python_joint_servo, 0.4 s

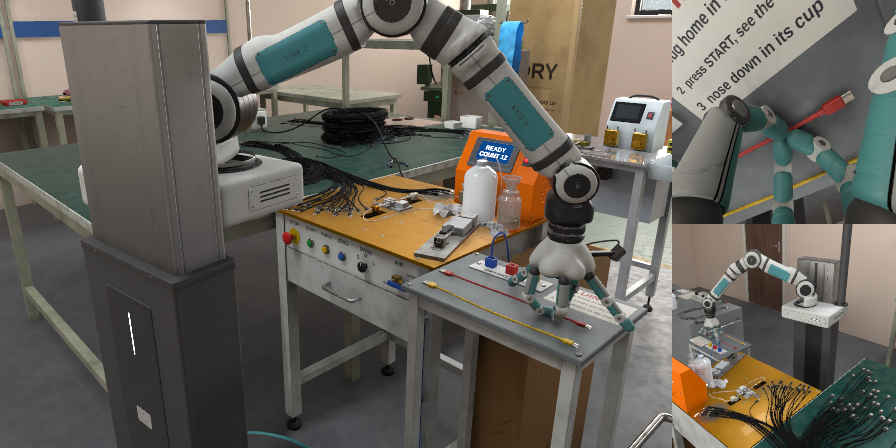R joints 61 56 83 0 42 128, 361 -533 780, 0 0 -100, -99 16 0, 3, tips 0 -8 133, 112 -36 130, 7 8 133, -7 7 133, -113 -37 129. Torso joints 674. Base. Camera -571 -832 1277, 71 62 -33, 66 -75 -1
arm.servo_j([1.057, 0.972, 1.442, 0.003, 0.729, 2.241])
arm.gripper.move(0.003)
arm.move_thumb(0.000, -0.008, 0.133)
arm.move_index(0.112, -0.036, 0.130)
arm.move_middle(0.007, 0.008, 0.133)
arm.move_ring(-0.007, 0.007, 0.133)
arm.move_little(-0.113, -0.037, 0.129)
torso.move(0.674)
base.move(0.000, 0.000, 0.000)

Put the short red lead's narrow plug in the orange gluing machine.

arm.servo_j([1.057, 0.974, 1.440, 0.003, 0.729, 2.240])
arm.gripper.move(0.001)
arm.move_thumb(0.000, -0.004, 0.133)
arm.move_index(0.113, -0.037, 0.129)
arm.move_middle(0.003, 0.005, 0.132)
arm.move_ring(-0.001, 0.002, 0.133)
